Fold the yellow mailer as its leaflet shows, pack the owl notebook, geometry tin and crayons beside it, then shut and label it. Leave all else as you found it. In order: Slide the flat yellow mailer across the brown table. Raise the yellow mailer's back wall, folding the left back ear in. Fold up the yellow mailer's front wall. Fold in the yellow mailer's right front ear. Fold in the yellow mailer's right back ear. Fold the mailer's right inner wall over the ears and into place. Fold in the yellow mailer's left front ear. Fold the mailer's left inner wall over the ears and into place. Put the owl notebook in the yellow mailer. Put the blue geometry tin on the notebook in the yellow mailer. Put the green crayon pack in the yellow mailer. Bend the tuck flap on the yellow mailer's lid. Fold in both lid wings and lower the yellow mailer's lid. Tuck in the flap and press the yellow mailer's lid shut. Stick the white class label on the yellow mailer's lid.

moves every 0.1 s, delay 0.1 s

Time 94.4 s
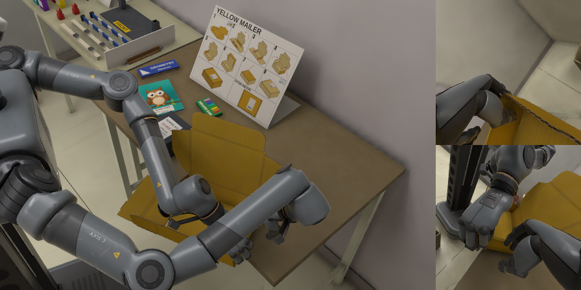C546 R526726398500600500434500575031t517522623i526570625m506571625r485571621e466683346 L510740389531593522442500582010t517469624i525437625m506446625r487460566e434671471

Lt502478492i499511496m500508495r500500497
Lt502477491i499512496m500509495
Li499513496m500510495r500500497
Lr500500497
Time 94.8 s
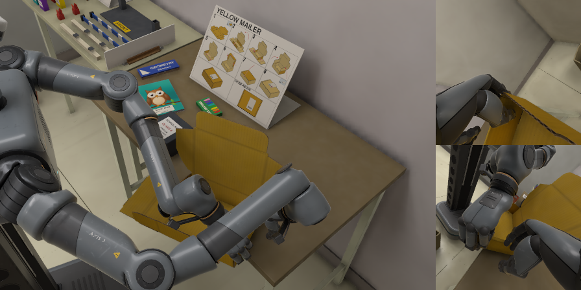C546 R526726398500600500434500575031t517522623i526570625m506571625r485571621e466683346 L510740389531593522442500582005t517464623i525438624m506446624r487460564e434671471

hold
Lt503479492r500500497
hold
hold
Lr500499498
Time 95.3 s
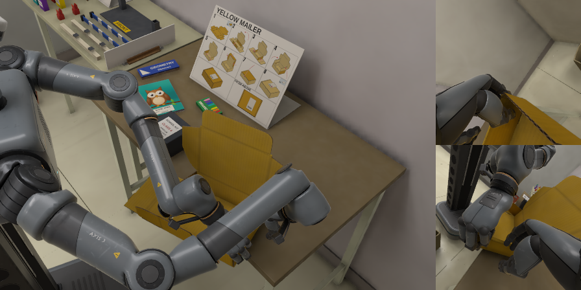C546 R526726398500600500434500575031t517522623i526570625m506571625r485571621e466683346 L510740389531593521442500582005t517464623i525439624m506446624r487460559e434671471

hold
L498499500
L497497501r500499499
L497497501
hold
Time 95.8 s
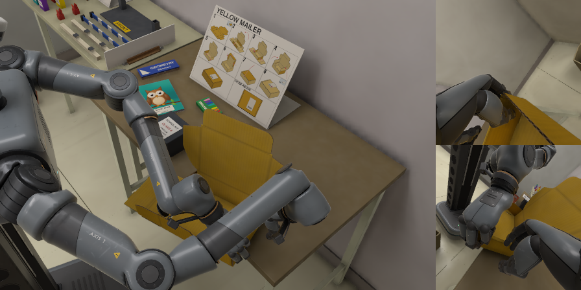C546 R526726398500600500434500575031t517522623i526570625m506571625r485571621e466683346 L509739389531593522442500581005t517464623i525440624m506446624r487458557e434670472

hold
hold
R501499499500503500500 L500500499500503500500
R502497499500507500500 L501500498500506500500
R502497499501508500500e497497492 L502499498500507500500
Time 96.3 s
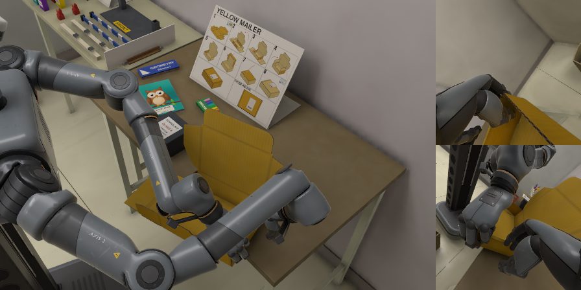C546 R527726398500600500436500577031t517522623i526570625m506571625r485571621e466683345 L509739388531593520445500583005t517464623i525440624m506446624r487458557e434670473

R502497499501508500500 L502499498500507500500
R502497499500507500500 L502499499500508500500
R501498500500506500500 L502499499500508500500
L502500499500507500500
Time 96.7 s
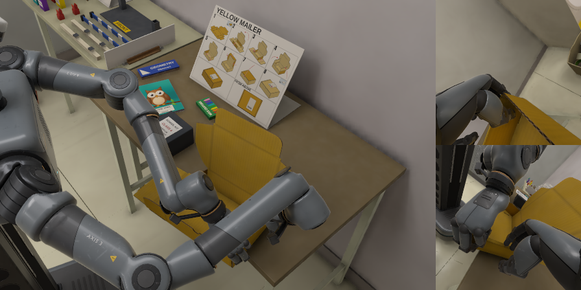C546 R527725398500600500445500583031t517522623i526570625m506571625r485571621e465682343 L510739388533593517453500588005t517464623i525440624m506446624r487458557e434670473

L501500499501507500500
L501499499500507500500
L501499499500506500500
hold
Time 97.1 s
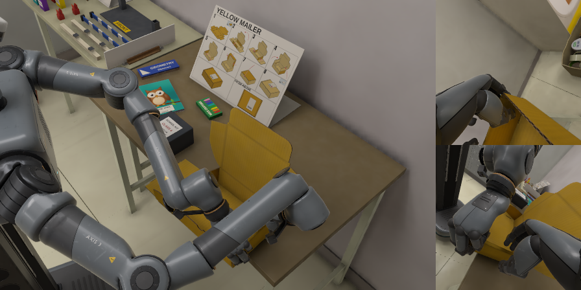C546 R527724398500600500447500585031t517522623i526570625m506571625r485571621e464682342 L511739387535593513464500593005t517464623i525440624m506446624r487458557e434669472

L500500500500501500500
L500500500
hold
Lt502484494i499508497m500507496r500499499
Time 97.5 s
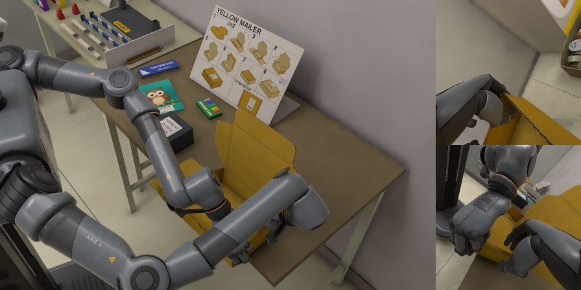C546 R527724398500600500447500585031t517522623i526570625m506571625r485571621e464682342 L511739387535593513466500594005t517464623i525440624m506446624r487458557e434669472

Lt501495498i500503499m500503499r500499500
Lt500501500i500499500m500499500r500501500
Lt500501500r500501501
Lt500501500i500498500m500498500
Lt500501500i500498500m500498500
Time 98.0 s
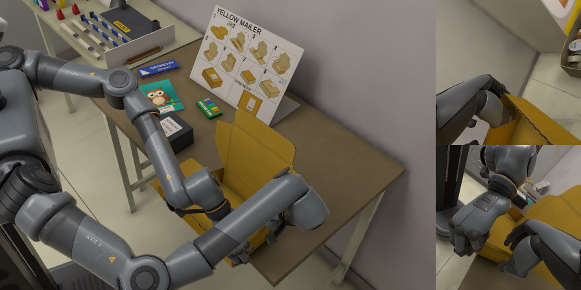C546 R527724398500600500447500585031t517522623i526570625m506571625r485571621e464682342 L511739387535593513466500594009t517467623i525438624m506445624r487458557e434669472

Lt500505500i501494500m500492500r500500501
Lt500511500i501489500m500485500r500501505
Lt500512500i501489500m500484500r500502506
Li501494500r500501506
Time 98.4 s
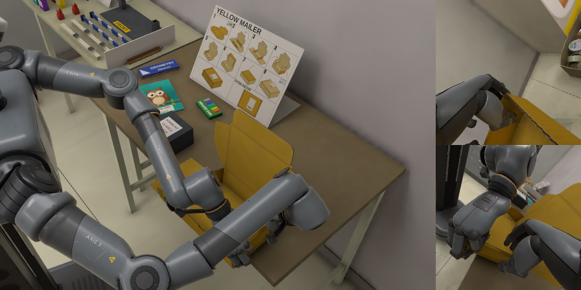C546 R527724398500600500447500585031t517522623i526570625m506571625r485571621e464682342 L511739387535593513466500594030t517476623i526428624m506431624r487460562e434669472

Lr500500504
Lr500500503
L500498500
L500485500e501487503
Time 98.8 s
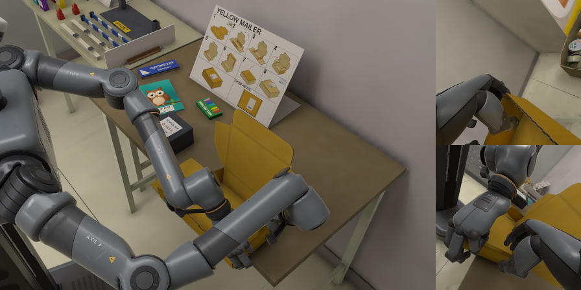C546 R527724398500600500447500585031t517522623i526570625m506571625r485571621e464682342 L511739387535593513466500594038t517480623i526426624m506426624r487460566e434669472

L499472501
L499470502
L497476502499499500500
L494485506498497502500
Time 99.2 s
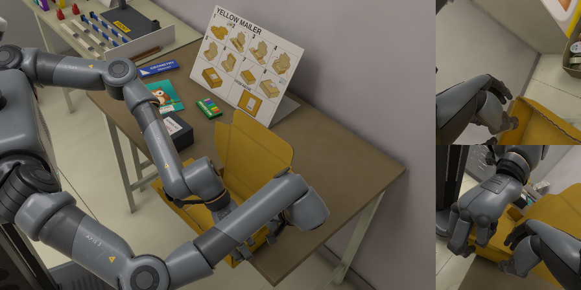C546 R527724398500600500447500585031t517522623i526570625m506571625r485571621e464682342 L511727387535593513465500594038t517480623i526426624m506426624r487460566e435661475

R499500501500502500500 L490491512497495504500
R492500508500508500500 L482494521495491506500
R485500516500515500500 L474495528493488508500
R481499520500518500500 L467497533492487508500e493500548
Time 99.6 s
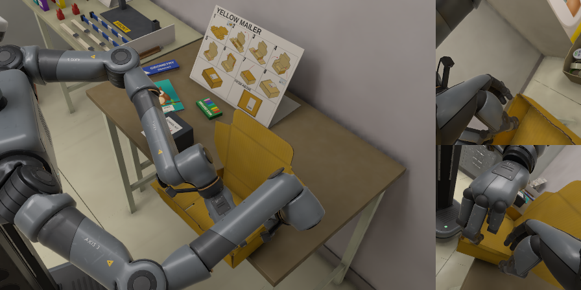C546 R525725400500600500455500589031t517522623i526570625m506571625r485571621e463683340 L505725394527596510455503589038t517480623i526426624m506426624r487460566e435660484

R480500520500518500500 L462498536492489507500
R483504517500517500500 L458501536492493506500
R487507514501515500500 L457504534493496505500
R492517510501513500500 L456506533494499503500
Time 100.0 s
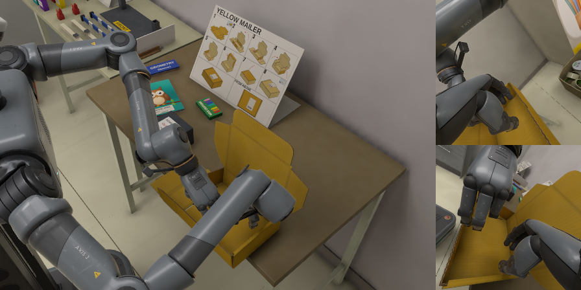C546 R517726409500600500482500598031t517522623i526570625m506571625r485571621e455685331 L485724411517599500442510581038t517480623i526426624m506426624r487460566e427664513

R496527506500513500500 L455507533495500502500
R497538505500514500500 L455507533495500502500e465509543
R497542505500514499500 L455507533494501502500e460507541
R498533503500509499500 L454507532494501502500e455507539
